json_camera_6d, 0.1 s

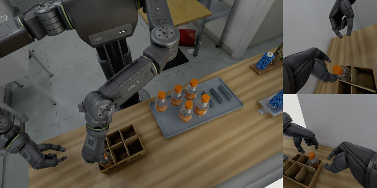R -263 201 537, 66 18 73, 40 74 -54, 6, tips 13 26 104, 13 52 105, 5 37 62, -8 34 56, -18 33 50. L -150 201 548, 9 55 83, 40 -78 47, 27, tips 12 -12 105, 13 -66 106, 5 -37 62, -8 -34 55, -19 -34 47. Base. Camera 1610, -9 -55 -83
{"right": {"position": [-0.263, 0.201, 0.537], "rotation": [0.642, -0.646, -0.414, 0.397, 0.742, -0.541], "gripper": 0.006, "thumb": [0.013, 0.026, 0.104], "index": [0.013, 0.052, 0.105], "middle": [0.005, 0.037, 0.062], "ring": [-0.008, 0.034, 0.056], "little": [-0.018, 0.033, 0.050]}, "left": {"position": [-0.150, 0.201, 0.548], "rotation": [-0.911, -0.287, 0.295, 0.401, -0.784, 0.475], "gripper": 0.027, "thumb": [0.012, -0.012, 0.105], "index": [0.013, -0.066, 0.106], "middle": [0.005, -0.037, 0.062], "ring": [-0.008, -0.034, 0.055], "little": [-0.019, -0.034, 0.047]}, "base": [0.000, 0.000, 0.000]}

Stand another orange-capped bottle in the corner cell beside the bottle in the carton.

{"right": {"position": [-0.263, 0.201, 0.537], "rotation": [0.642, -0.645, -0.414, 0.397, 0.741, -0.541], "gripper": 0.006, "thumb": [0.013, 0.026, 0.105], "index": [0.013, 0.052, 0.105], "middle": [0.005, 0.037, 0.062], "ring": [-0.008, 0.034, 0.055], "little": [-0.017, 0.033, 0.050]}, "left": {"position": [-0.129, 0.157, 0.527], "rotation": [-0.923, -0.262, 0.280, 0.372, -0.794, 0.482], "gripper": 0.027, "thumb": [0.012, -0.012, 0.105], "index": [0.013, -0.066, 0.106], "middle": [0.005, -0.037, 0.061], "ring": [-0.008, -0.034, 0.055], "little": [-0.018, -0.033, 0.049]}, "base": [0.000, 0.000, 0.000]}
